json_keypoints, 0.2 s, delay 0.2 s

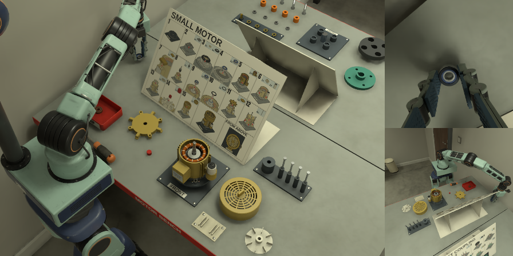R 610 348 42, 0 0 -100, 96 -29 0, 30. Base. Camera -344 -844 1458, 46 42 -78, 69 -73 1
{"arm": {"points": [610.2, 347.1, 161.7, 586.0, 355.0, 41.8, 634.2, 340.3, 41.7]}, "base": [0.0, 0.0, 0.000]}

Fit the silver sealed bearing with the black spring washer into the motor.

{"arm": {"points": [610.2, 346.5, 261.9, 600.4, 350.0, 142.0, 619.6, 344.1, 141.9]}, "base": [-0.1, -0.1, 0.000]}
